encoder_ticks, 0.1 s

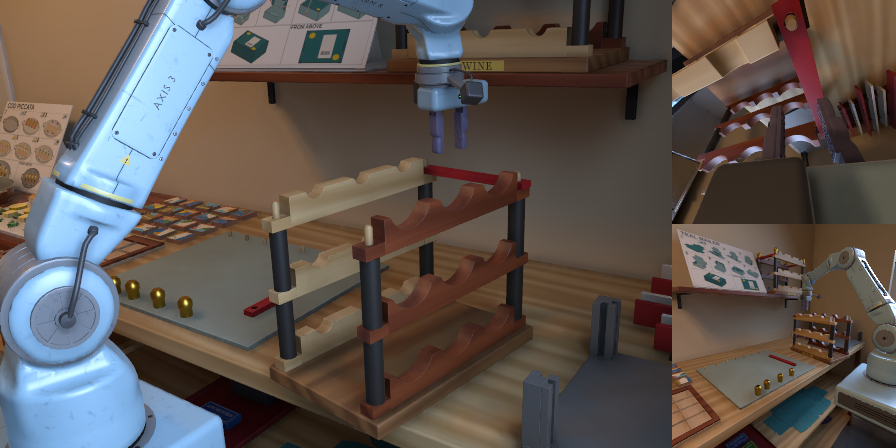R joints 18 30 1 76 -25 86 -112, 596 -173 299, 2 0 -100, 94 -35 2, 33. Torso joints 585. Camera -258 -655 492, 74 60 -30, 61 -79 -6
2256,2394,2054,2917,1765,3023,770,33,585

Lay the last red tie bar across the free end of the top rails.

2189,2351,2040,2974,1775,3009,926,33,585
